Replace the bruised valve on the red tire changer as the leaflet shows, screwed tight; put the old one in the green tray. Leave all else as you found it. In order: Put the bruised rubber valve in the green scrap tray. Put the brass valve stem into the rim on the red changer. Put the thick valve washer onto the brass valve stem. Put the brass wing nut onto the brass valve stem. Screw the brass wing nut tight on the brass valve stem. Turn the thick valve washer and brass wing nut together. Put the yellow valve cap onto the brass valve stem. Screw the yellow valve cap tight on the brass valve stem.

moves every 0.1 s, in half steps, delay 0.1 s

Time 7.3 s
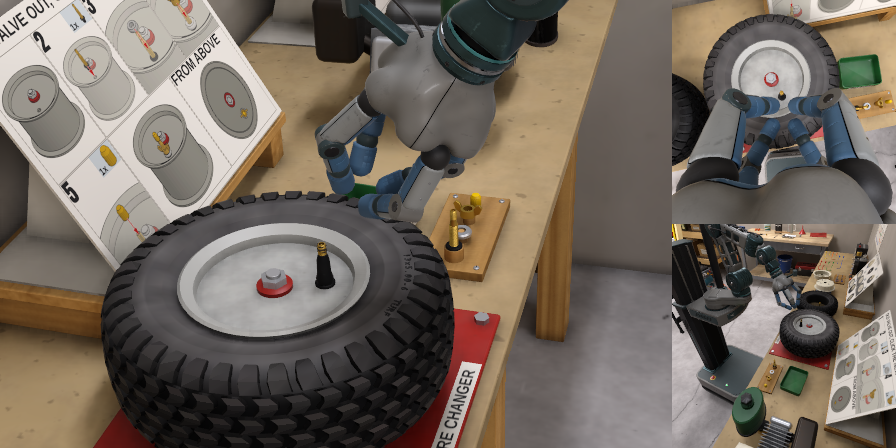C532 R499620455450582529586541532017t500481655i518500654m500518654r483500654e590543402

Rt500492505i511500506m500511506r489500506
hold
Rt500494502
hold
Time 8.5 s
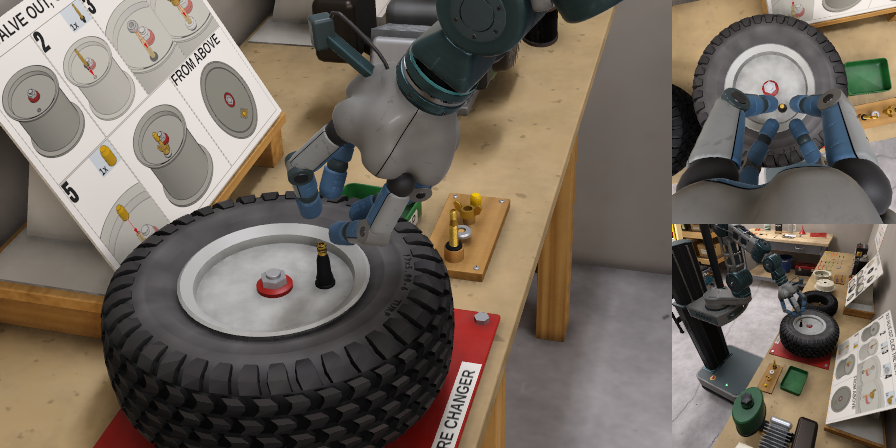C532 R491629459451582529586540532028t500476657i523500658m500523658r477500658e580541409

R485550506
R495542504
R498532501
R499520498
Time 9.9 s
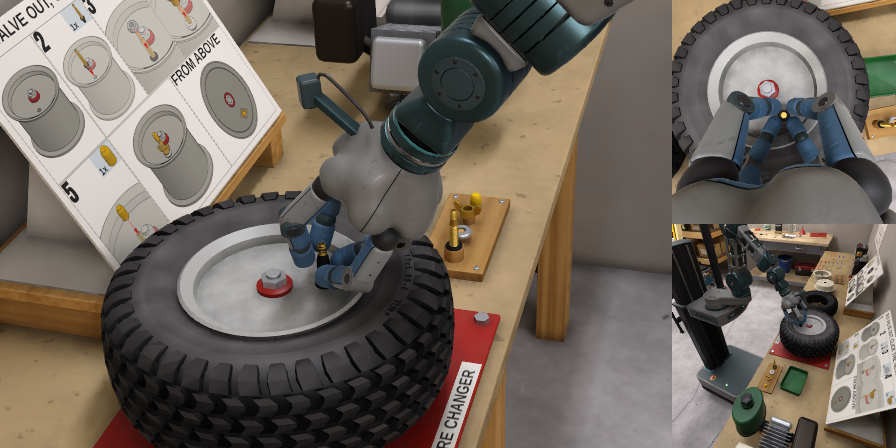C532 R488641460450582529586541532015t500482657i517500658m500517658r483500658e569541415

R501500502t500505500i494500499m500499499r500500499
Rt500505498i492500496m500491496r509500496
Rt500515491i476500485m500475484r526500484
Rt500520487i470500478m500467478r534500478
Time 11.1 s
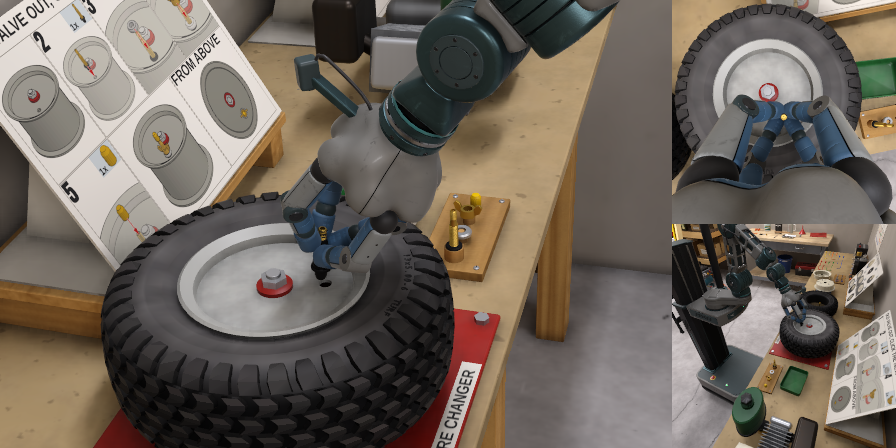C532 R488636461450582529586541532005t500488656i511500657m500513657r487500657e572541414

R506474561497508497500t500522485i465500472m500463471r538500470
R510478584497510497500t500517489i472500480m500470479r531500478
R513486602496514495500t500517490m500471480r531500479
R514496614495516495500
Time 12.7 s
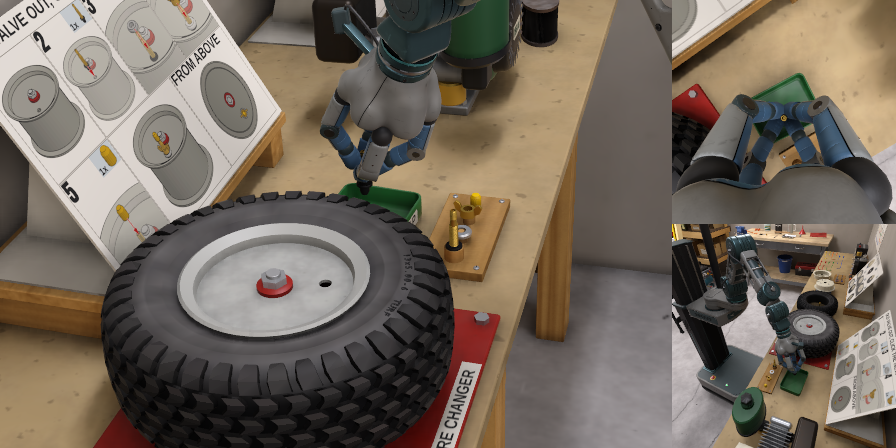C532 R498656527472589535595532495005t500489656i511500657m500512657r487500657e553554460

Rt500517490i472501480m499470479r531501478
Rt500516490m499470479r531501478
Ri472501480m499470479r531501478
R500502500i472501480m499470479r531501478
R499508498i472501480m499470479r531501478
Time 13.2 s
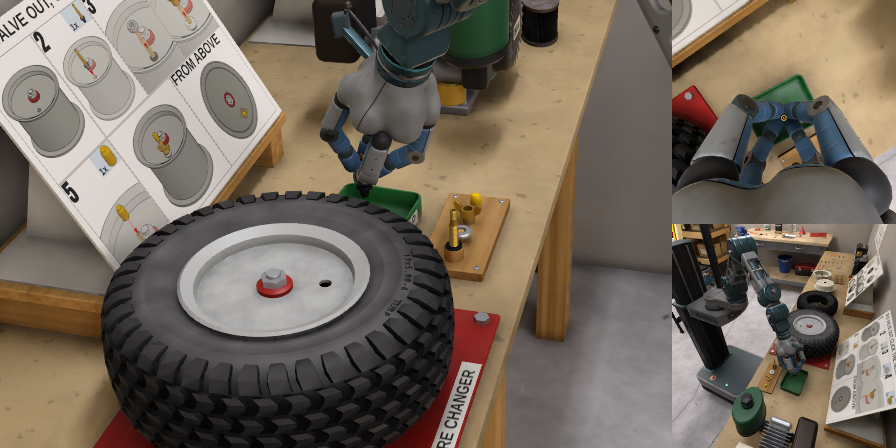C532 R498657528472589535595532495005t500488656i511500657m500513657r487500657e552555460

R499516496i472501480m499470479r531501478
R499524496i472501480m499470479r531501478
R499532496i472501480m499470479r531501478
R499538498i472501480m499470479r531501478
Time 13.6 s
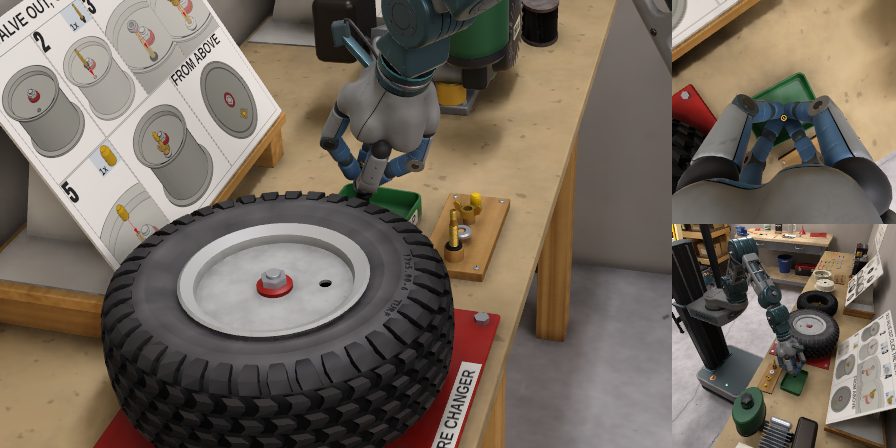C532 R498660527472589535595532495005t500488656i511500657m500513657r487500657e551556461

R499538498i472501480m499470479r531501478
R499532498i472501480m499470479r531501478
R499522498i472501480m498470479r531501478
R499514498i472501480m498470479r531501478
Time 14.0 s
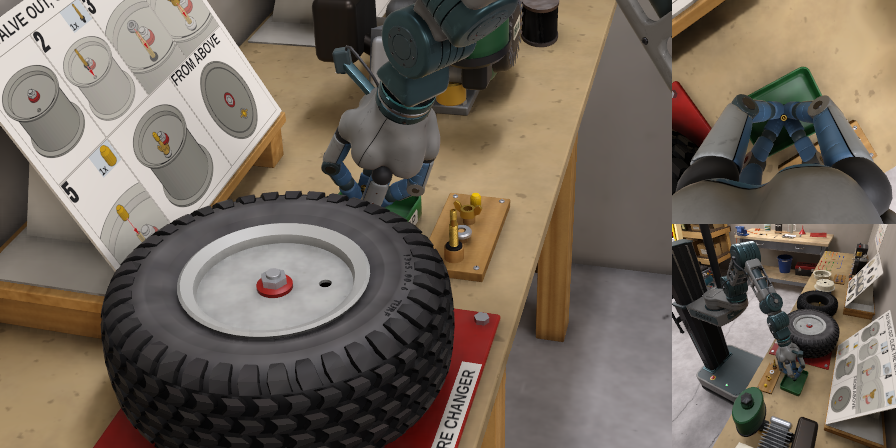C532 R497668527472589535595532495005t500488656i511500657m500513657r487500657e548559464

R500506500i472501480m498470479r531501478
Rt500518489i470501478m498468477r533501476
Rt500520487i467501475m498465474r536501472
Rt499523485i464501471m499462470r540501468
Rt499524484i462501469m499460468r541501466
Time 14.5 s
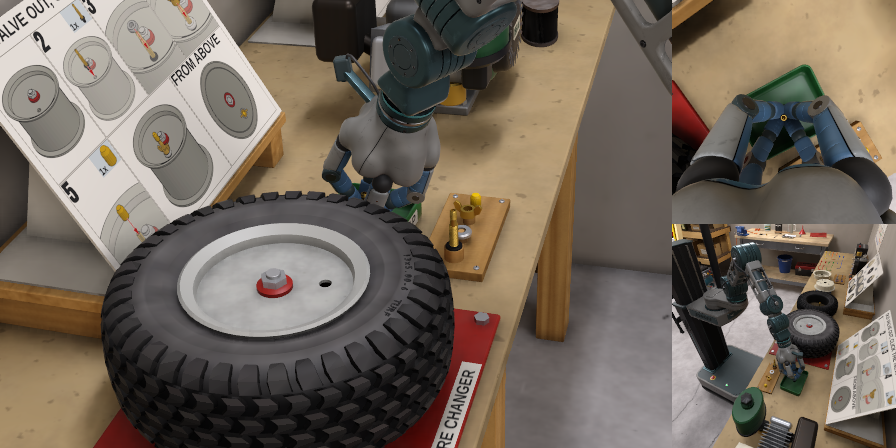C532 R497669527472589536595532495005t500488656i511500657m500513657r487500657e548560464

Rt500512493i479500487m499478486r523500486
Rt500499500i501500500m500501500r499500500
Rt500498500i502500500m500502500r498500500
Rt500496500i504500500m500504500r496500500
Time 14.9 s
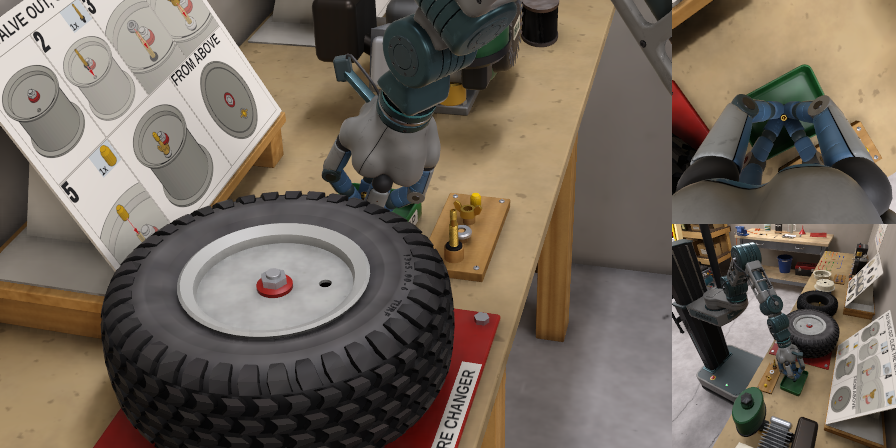C532 R497669527472589536595532495007t500487656i512500657m500513657r486500658e548560464

Rt500490500i511500499m500510499r490500499
Rt500488501i512500500m500512500r489500500
Rt500493501i508500500m500508500r493500500
Rm500503501
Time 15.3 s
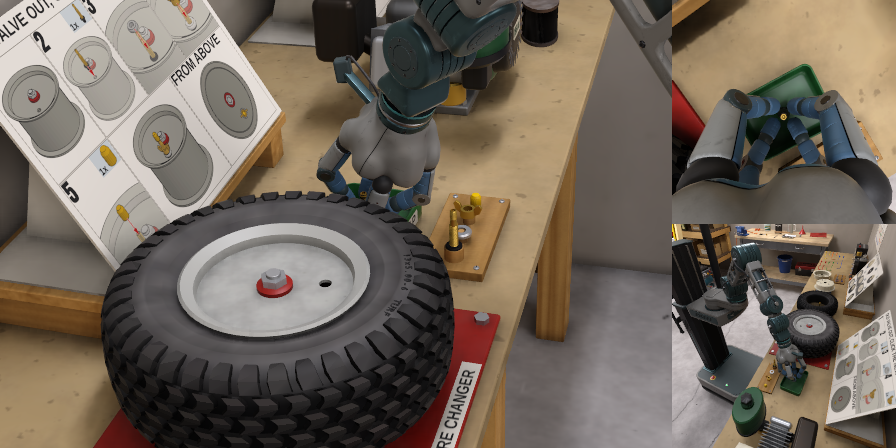C532 R497670527472589535595532495025t500478657i521500657m500522657r478500657e548560464

R500496500
R500492500m500499500
R500482500
R502472499
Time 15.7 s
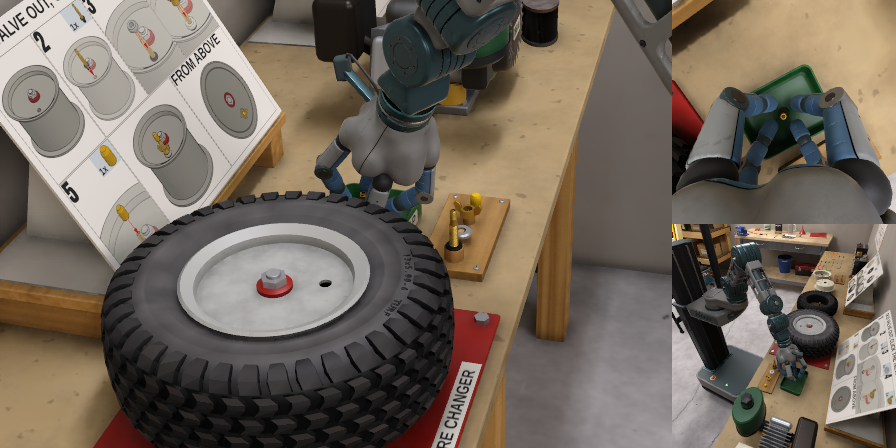C532 R497669527472589535595532495031t500475657i525500657m500525658r475500657e548560464

R509466494496496495500
R517460487495488489500
R530460480491480482500
R544464471487470475500
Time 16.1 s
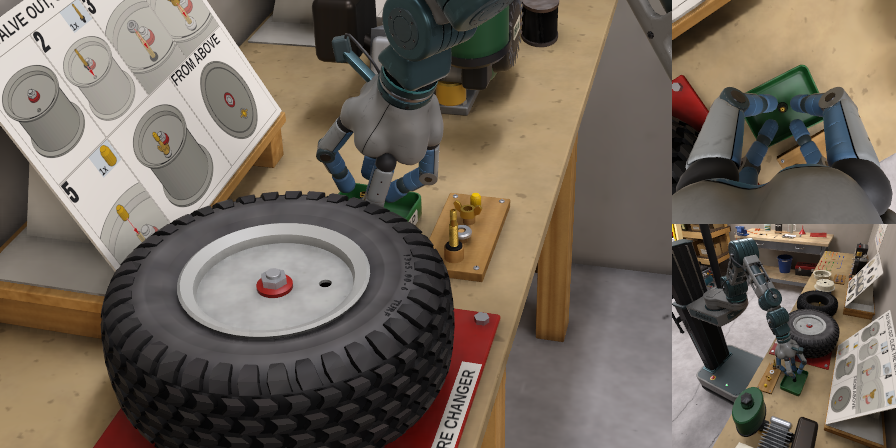C532 R499662525474591533596528498030t500475657i525500657m500525657r475500657e551556461

R557472464481462470500
R567480455478454466500
R567486455477454469500
R556490462476460473500
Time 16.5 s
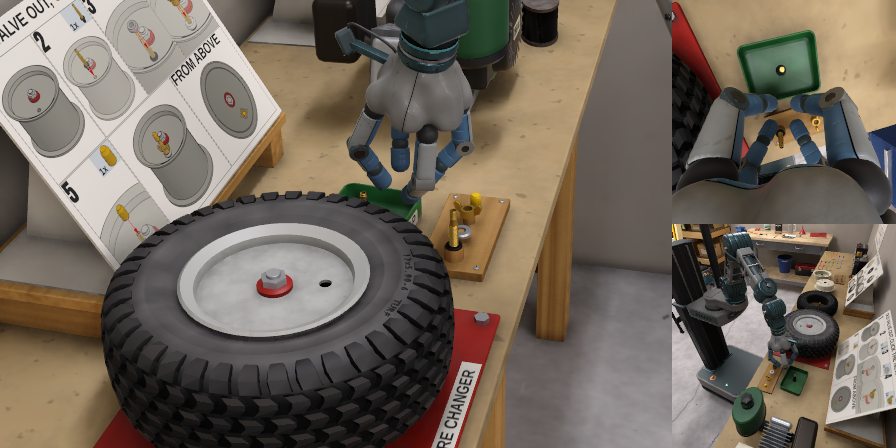C532 R511656517487598517597510522030t500475657i525500657m500525657r475500657e556552459

R542494472480470481500
R528498482486480487500
R516498489492488494500
hold
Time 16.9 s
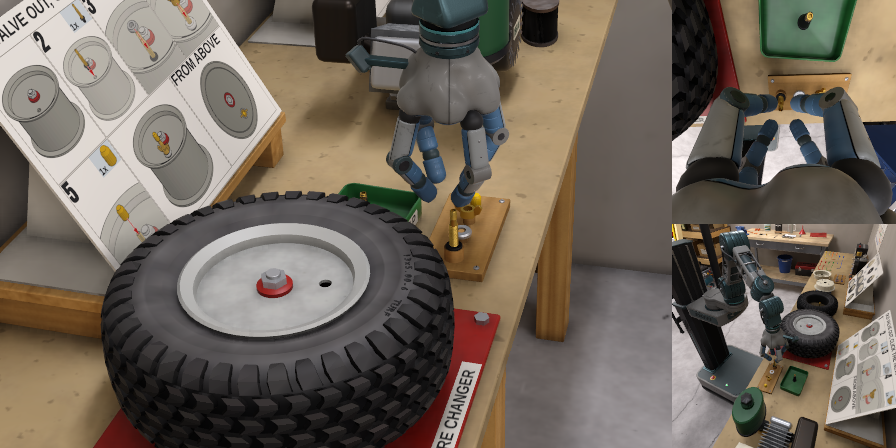C532 R521654510499600502590500544030t500475657i525500657m500525657r475500657e559551460

R502500499
hold
hold
R500508500499500498500
R499520498
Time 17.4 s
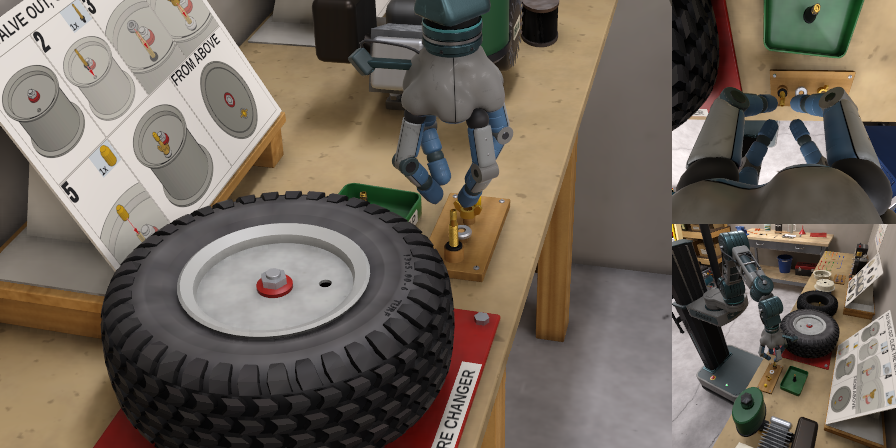C532 R521654510499600500589500546030t500475657i525500657m500525657r475500657e559551461

R499534496
R501544496
R501546498
R502540499
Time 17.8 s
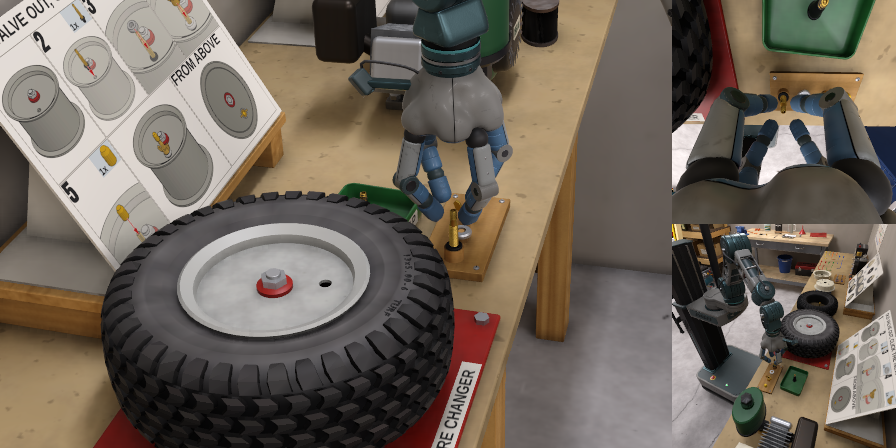C532 R522661509500600500589500546030t500475657i525500657m500525657r475500657e557553463

R500528500
R499516498
hold
hold
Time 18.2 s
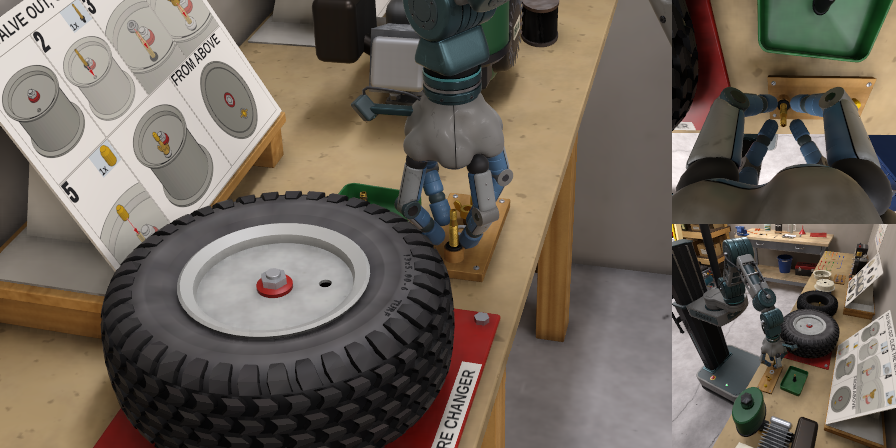C532 R522667509500600500589500546030t500475657i525500657m500525657r475500657e555555465

hold
Rt500511500i489500500m500488500r512500500
hold
Rt500508500i492500500m500492500r508500500
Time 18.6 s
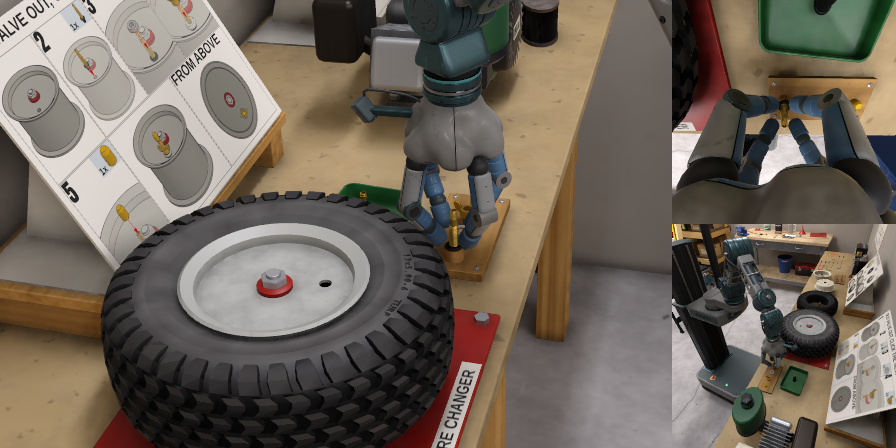C532 R522667509500600500589500546019t500481658i520500657m500519658r480500658e555555465

Rt500507496i489500495m500488494r512500494
Rt500502500i497500500m500498500r503500500
Rt500505498i492500496m500491496r508500496
Rt500511494i483500490m500482490r517500490
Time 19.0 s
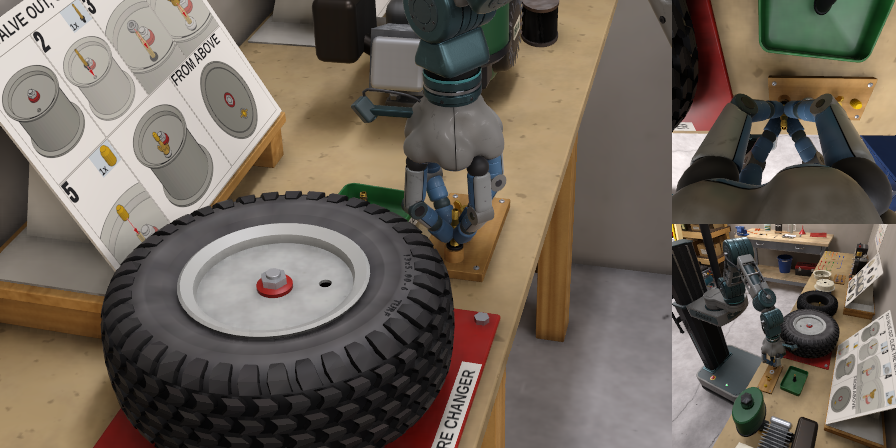C532 R522667509500600500589500546007t500487657i513500657m500513657r487500657e555555465

Rt500517490i475500484m500474483r525500483
R500496500t500514491i478500486m500478485r522500486
R500490500t500513492i479500487m500478486r521500487
R499478498500496500500
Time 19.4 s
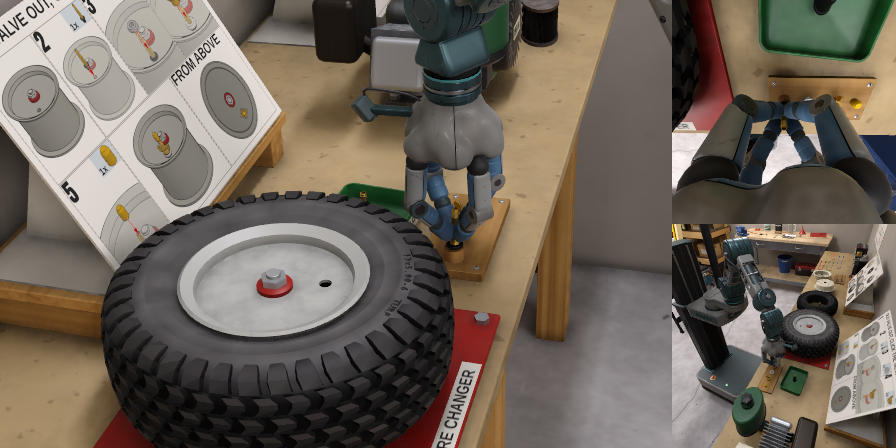C532 R522667509500600500589500546003t500488656i512500656m500511656r489500656e555555465

R496462493500492500500t500514492i478500486m500477485r522500486
R488440485500486500500i477500485m500476484r523500485
R481420474498476501500t500515491
R474406466498466501500t500516490i475500483m500474482r525500483
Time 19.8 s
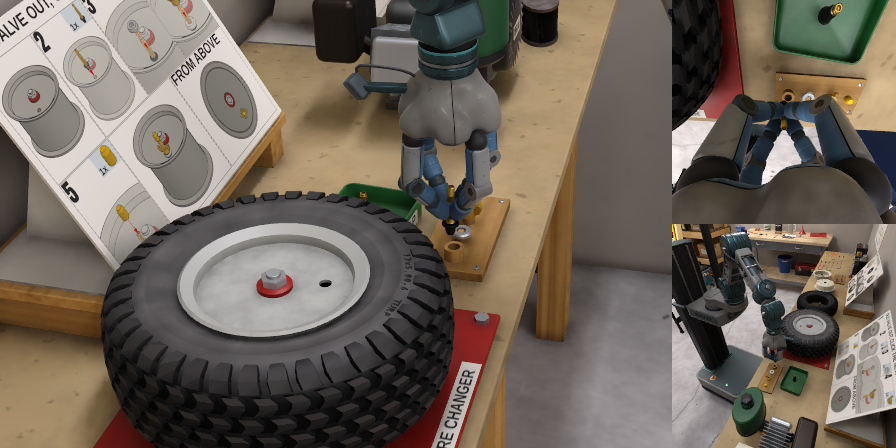C532 R520657507500600500585500553003t500488656i512500656m500511656r489500656e557552461

R470398456499458498500t500518489i473500481m500472480r528500481
R460402445499452498500
R453414434499448498500m500472479
R446436423498448501500
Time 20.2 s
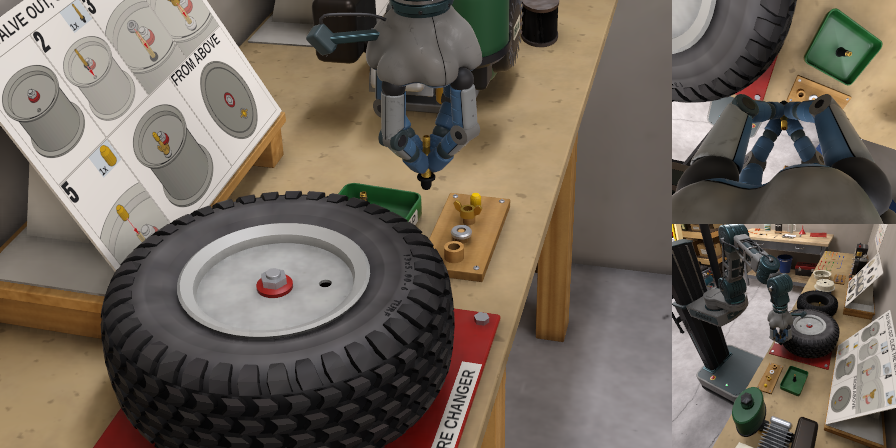C532 R513636496500600500564500577003t500489655i512500656m500511656r490500656e560546450

R440458415498448501500
R433480406499448498500
R430498401499450498500
R435508406498454501500
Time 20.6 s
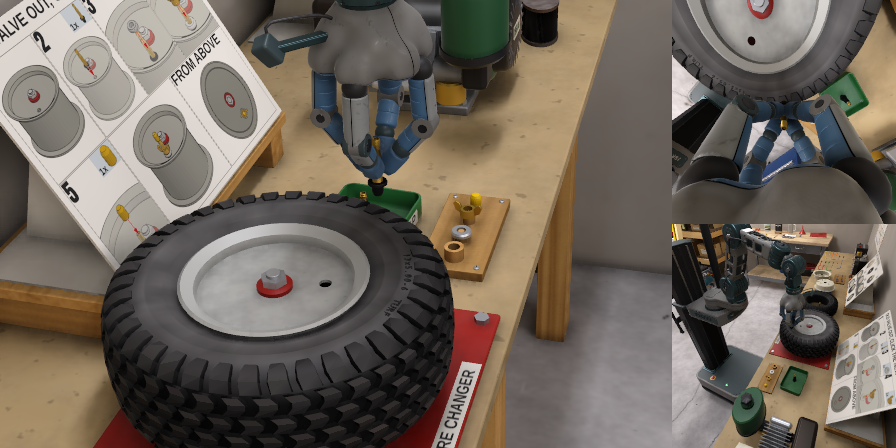C532 R499628478501600500530499595003t500489655i512500656m500510656r490500656e558545441

R446508422498462501500
R460506443498472501500
R473504462500480500500
R486502479501490502500
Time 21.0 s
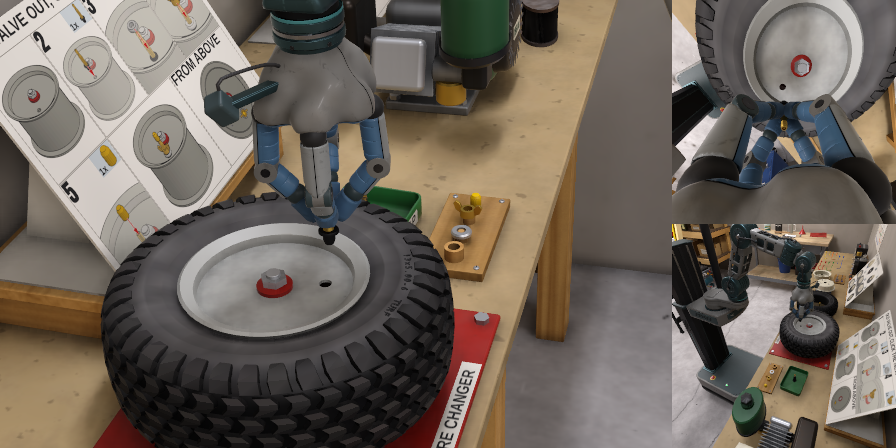C532 R488630462501600500504500600003t500489655i512500656m500510656r490500656e552546435

R495500491
hold
hold
R501506502
R501516502
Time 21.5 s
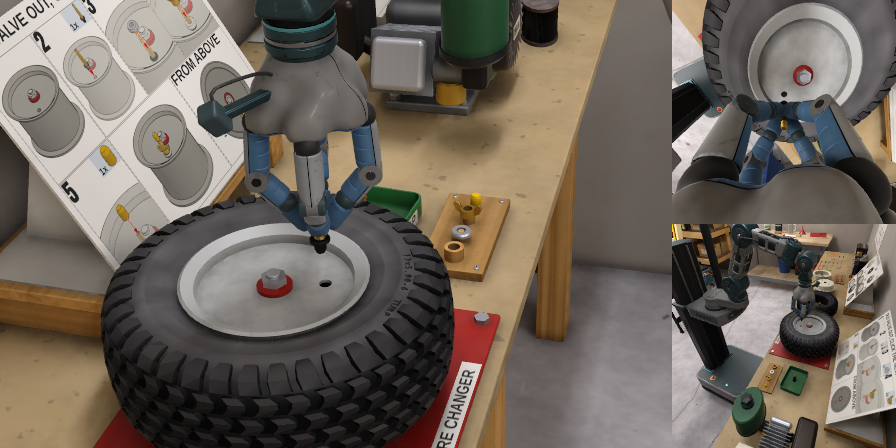C532 R487630460500600500502500600003t500489655i512500656m500510656r490500656e552546434

R499528502500498500500
R500534500
R500534500
R500530500
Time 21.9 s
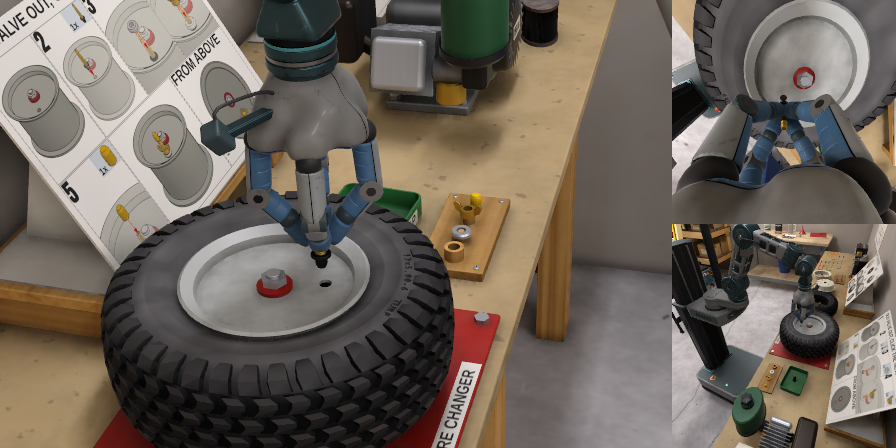C532 R487636461500600500501500600003t500489655i512500656m500510656r490500656e550547435

R500528500
R499526498
R499522498
R498522499
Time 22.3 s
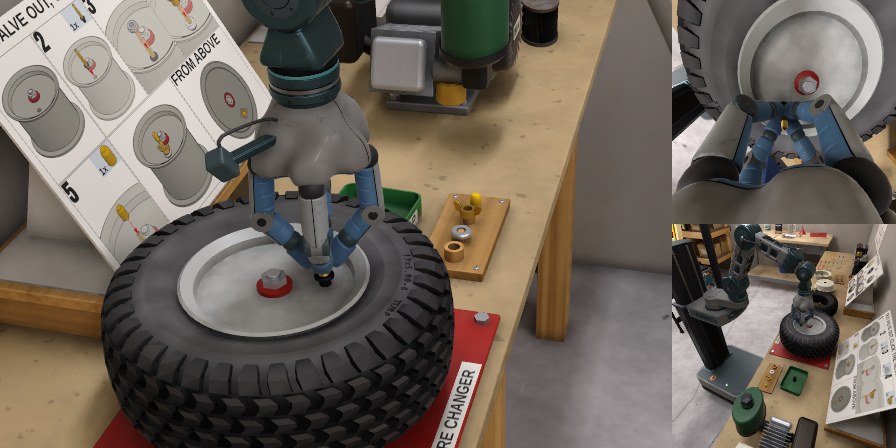C532 R487641461500600500501500600003t500489655i511500656m500510656r490500656e548548435

R499520498i472499480m501472480r528499480
R499516498t500519488m500471479r528500479
R499508498
R499498498i471500479m500470478r529500478
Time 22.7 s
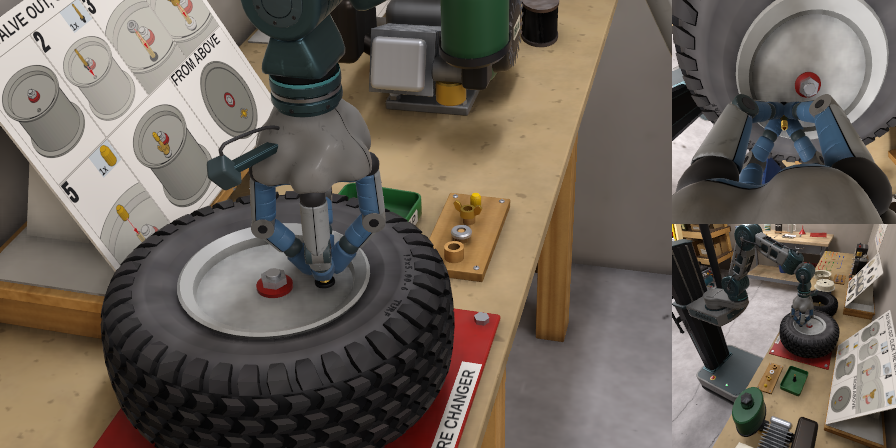C532 R487643461500600500501500600002t500489655i511500655m500510656r490500655e548548435

R499492498
R499490498
hold
hold
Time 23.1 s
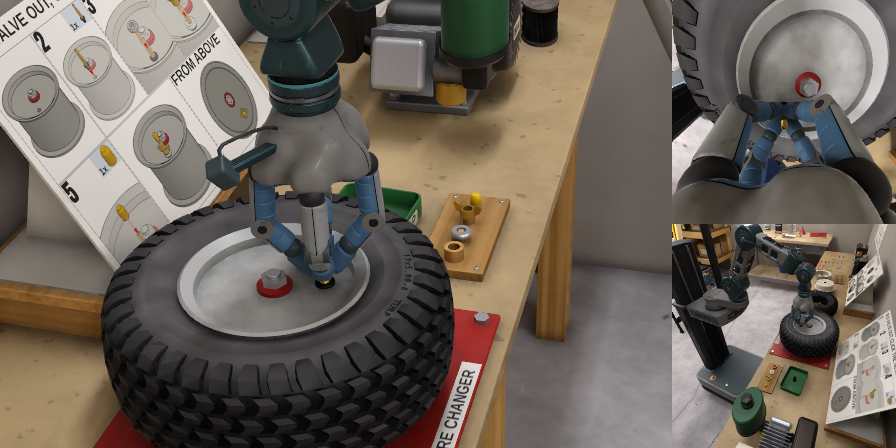C532 R487642461501600500501500600003t500489655i511500656m500510656r490500655e548548435

Rt500510494i484500490m500484490r516500490
Rt500501500i501500500m500500499r501500500
R500490500t500498500i502500500m500502500r498500500
Rt500496500i504500500m500504500r496500500
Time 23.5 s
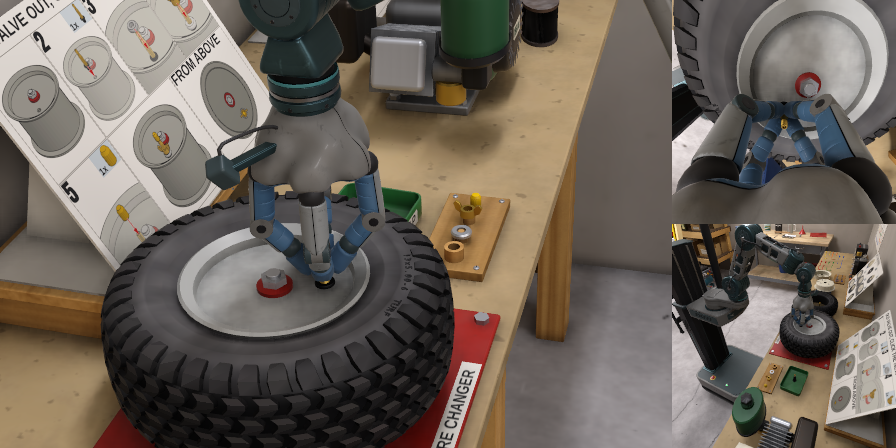C532 R487642460500600500501500600006t500487656i513500656m500512656r488500656e548548435

Rt500489500i510500500m500511500r489500499
Rt500489501i510500501m500512500r488500500
R500502500i508500501m500509501r491500501
Rt500497501
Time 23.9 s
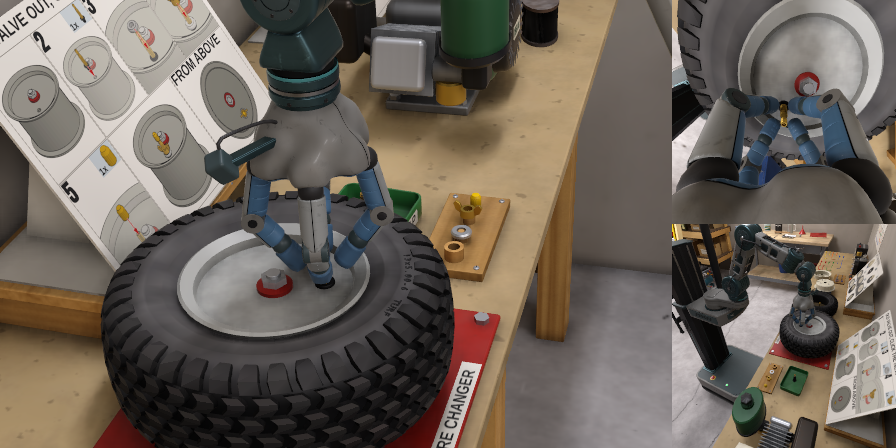C532 R487641460500600500501500600027t500477657i522500657m500523656r477500656e548548435

R500498500i502500501
R500490500
R502480501
R504470505
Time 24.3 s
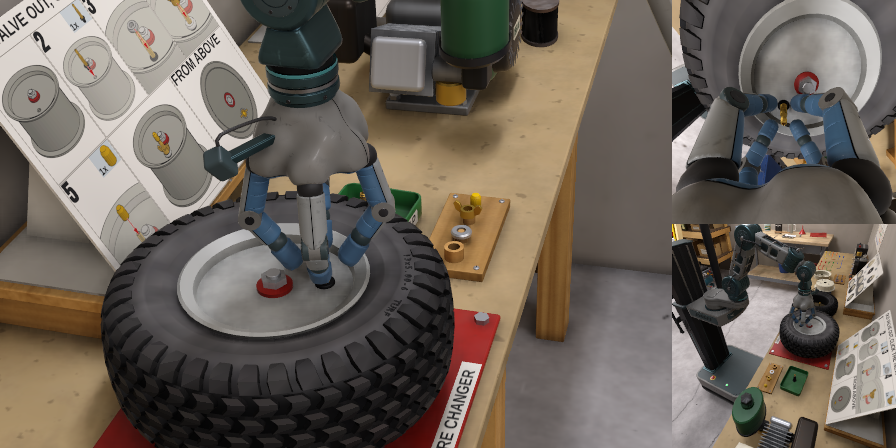C532 R487640460500600500501500600031t500475657i525500658m500525657r475500657e549548435

R511464518500496500500
R521464532500492500500
R533472551500490500500
R544484571500486500500
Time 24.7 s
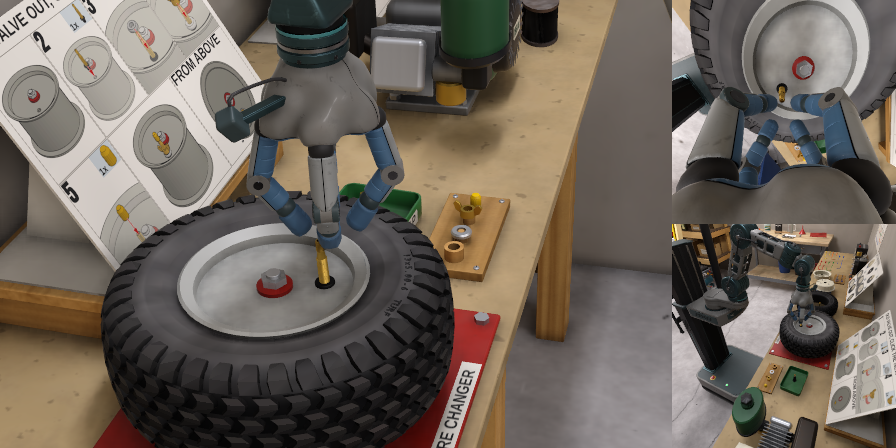C532 R490632465500600500497500600031t500475657i525500658m500525657r475500657e552546436

R555496589498482501500
R562508599498480501500
R565522601500480500500
R561536595502478499500
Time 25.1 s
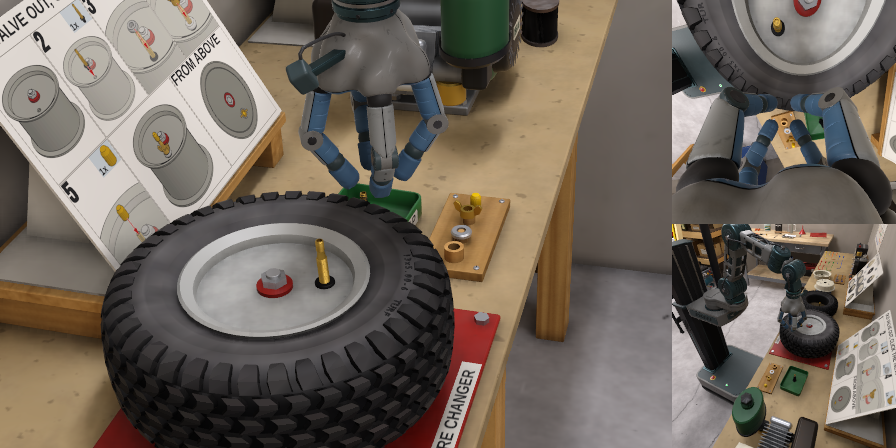C532 R502632484499600499484501599031t500475657i525500658m500525657r475500657e558545444

R557550588501478498500
R554566585500478500500
R548576578500480500500
R544582571500480500500
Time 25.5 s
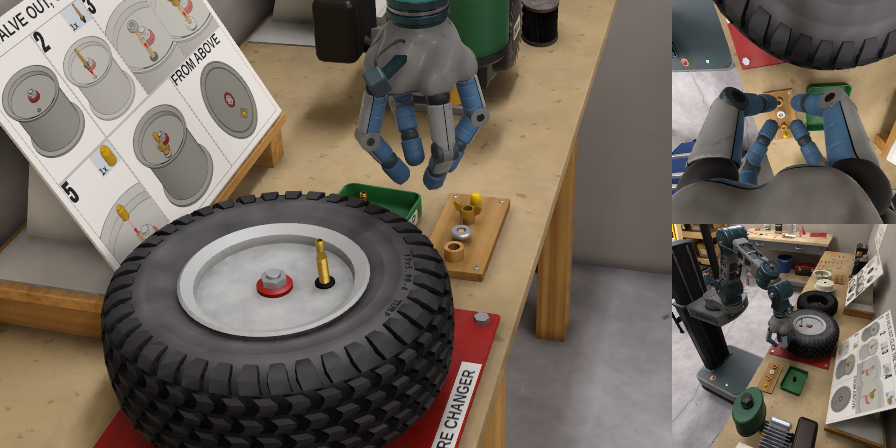C532 R514645503500600499468501595031t500475657i525500658m500525657r475500657e561548456

R539580560502482499500
R532568549502484501500
R525548537502488501500
R517530524500492500500
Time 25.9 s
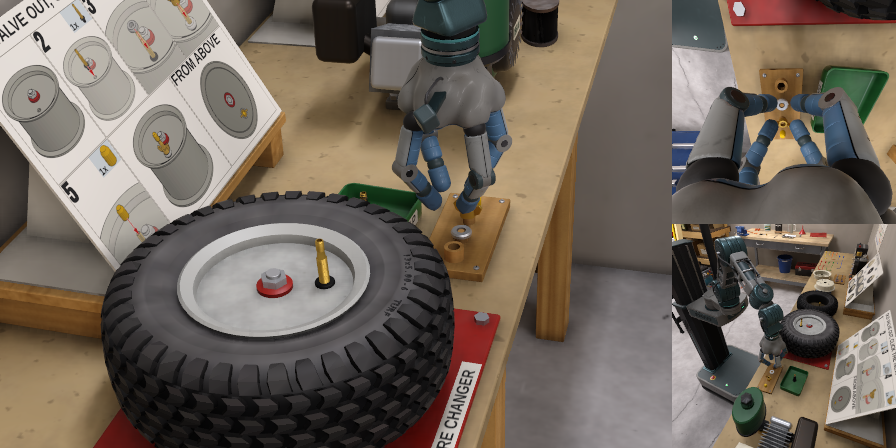C532 R522660515500600499456501590031t500475657i525500658m500525657r475500657e560553469

R508518512
R502508506
R500500500502500501500
R500498500
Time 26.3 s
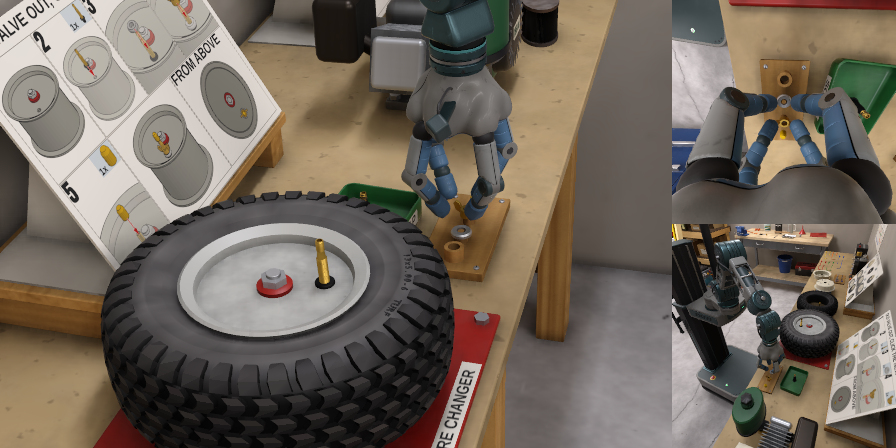C532 R524664518500600499453501588031t500475657i525500658m500525657r475500657e560556473

hold
R500504500
R499510498
R499520498
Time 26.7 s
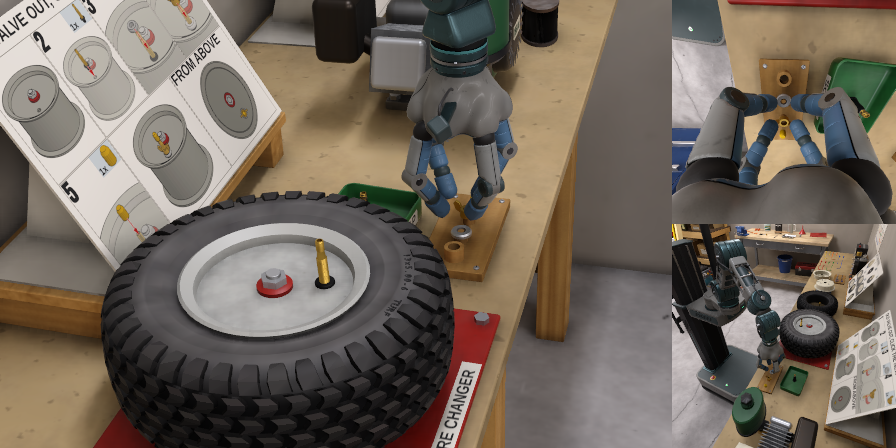C532 R524664518500600500453500588031t500475657i525500658m500525657r475500657e560555473

R500530500
R500534500
R502534499
R499526498
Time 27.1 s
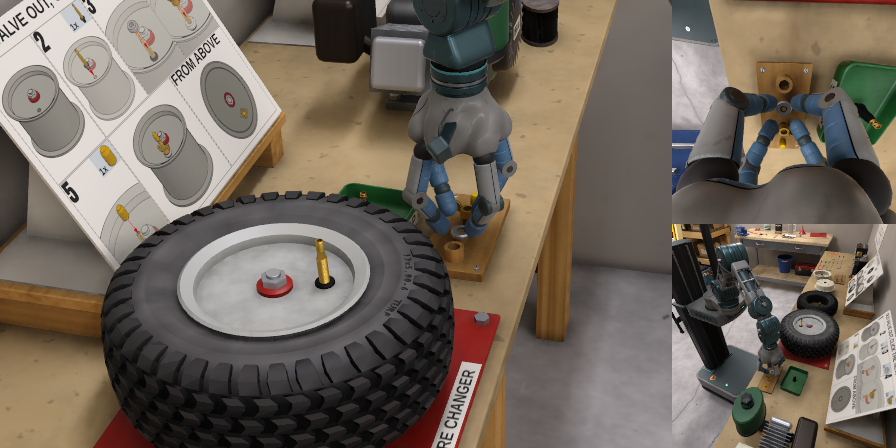C532 R524670518500600500453500588031t500475657i525500658m500525657r475500657e559558475

R500516500502502499500
R500508500
R500504500500500500500
hold
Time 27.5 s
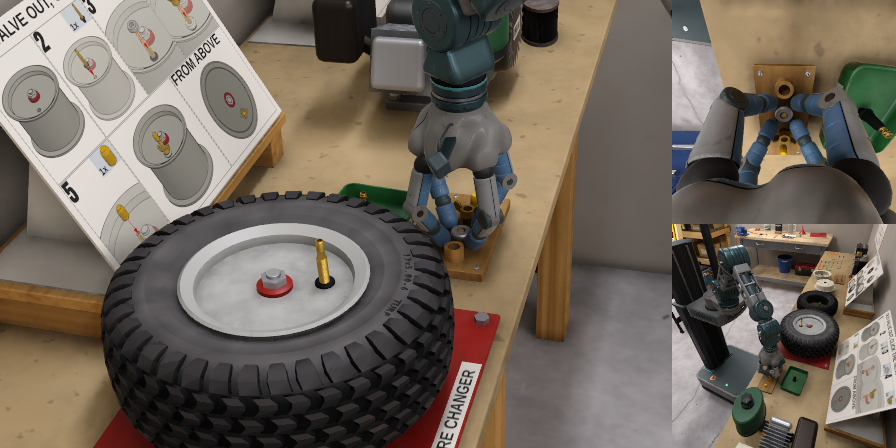C532 R524674518500600500454500589031t500475657i525500658m500525657r475500657e557560476

hold
hold
Rt500504500i495500499m500496500r504500500
Ri495500499
Rt500505500i495500500m500496500
